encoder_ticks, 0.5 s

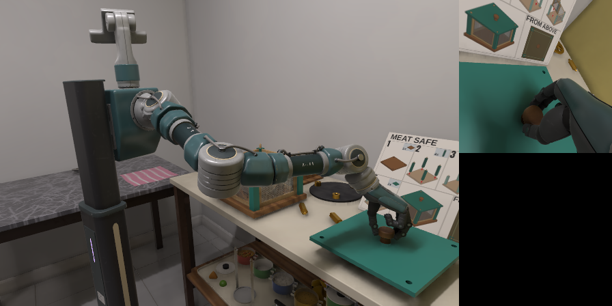R joints 131 118 -127 81 51 -57 37, 290 -741 79, 0 0 -100, 49 -87 0, 30, tips 17 25 126, 21 70 127, 3 69 128, -10 40 66, -22 39 59. Torso joints 698. Base. Camera -478 -891 476, 73 64 -24, 65 -76 -5
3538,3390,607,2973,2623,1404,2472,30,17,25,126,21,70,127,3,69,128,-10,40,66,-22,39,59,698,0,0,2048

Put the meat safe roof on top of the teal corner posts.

3506,3405,718,3197,2586,1208,2579,15,17,49,119,20,58,125,4,57,124,-10,40,66,-22,39,59,699,0,0,2048
